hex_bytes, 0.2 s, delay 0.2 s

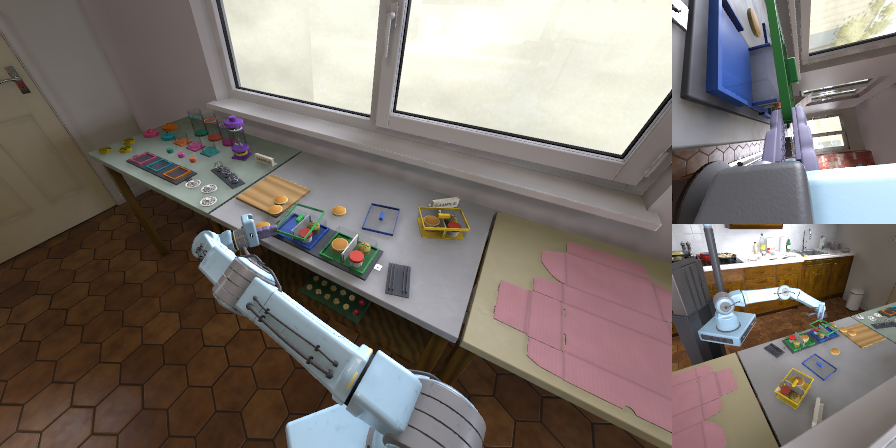R -199 601 634, 93 1 37, 1 -100 0, 9. Base. Head -18 42. Camera 1462, 0 67 74, 100 0 0

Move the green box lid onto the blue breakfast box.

800800800800800800B6A800800800800800
